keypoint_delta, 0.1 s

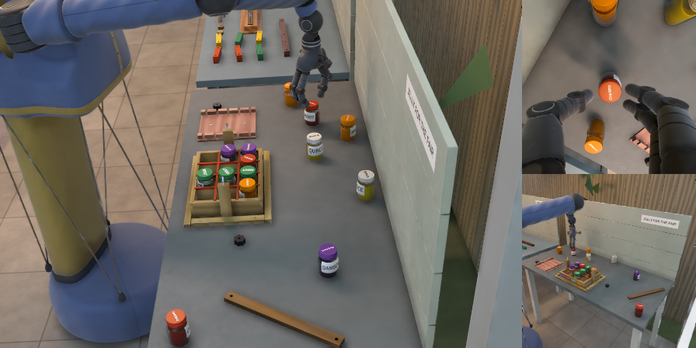R 102 1078 1969, -1 100 0, -79 0 -61, 52, tips 0 -38 177, 15 36 178, -15 36 178. Base. Camera 1185, -4 58 82, 100 6 0

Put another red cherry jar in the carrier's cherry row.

R500516500497500497505501504t500504500i500496500m500496500 B500500500
